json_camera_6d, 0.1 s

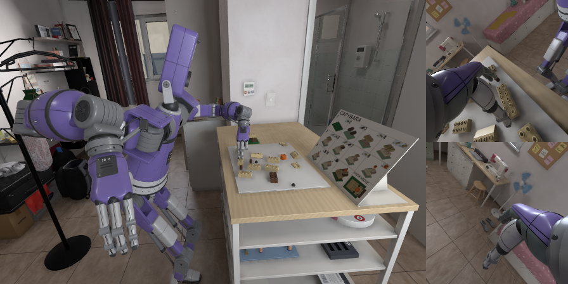R -164 156 408, 6 93 37, 38 32 -87, 96, tips 15 -12 123, 21 106 124, 4 106 125, -13 107 122. L 152 54 1136, 6 92 38, 16 -38 91, 96, tips 15 12 123, 24 -106 124, 6 -107 125, -10 -41 66. Base. Camera 553, -6 -92 -38
{"right": {"position": [-0.164, 0.156, 0.408], "rotation": [0.925, -0.193, 0.328, 0.376, 0.324, -0.868], "gripper": 0.096, "thumb": [0.015, -0.012, 0.123], "index": [0.021, 0.106, 0.124], "middle": [0.004, 0.106, 0.125], "ring": [-0.013, 0.107, 0.122]}, "left": {"position": [0.152, 0.054, 1.136], "rotation": [-0.985, -0.003, 0.175, 0.163, -0.382, 0.910], "gripper": 0.096, "thumb": [0.015, 0.012, 0.123], "index": [0.024, -0.106, 0.124], "middle": [0.006, -0.107, 0.125], "ring": [-0.010, -0.041, 0.066]}, "base": [0.000, 0.000, 0.000]}

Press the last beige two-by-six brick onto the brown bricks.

{"right": {"position": [-0.165, 0.156, 0.408], "rotation": [0.925, -0.194, 0.328, 0.376, 0.323, -0.869], "gripper": 0.096, "thumb": [0.015, -0.012, 0.123], "index": [0.021, 0.106, 0.124], "middle": [0.004, 0.106, 0.125], "ring": [-0.013, 0.107, 0.122]}, "left": {"position": [0.151, 0.059, 1.137], "rotation": [-0.984, -0.004, 0.180, 0.168, -0.382, 0.909], "gripper": 0.096, "thumb": [0.015, 0.013, 0.123], "index": [0.024, -0.106, 0.124], "middle": [0.006, -0.106, 0.125], "ring": [-0.010, -0.040, 0.065]}, "base": [0.000, 0.000, 0.000]}
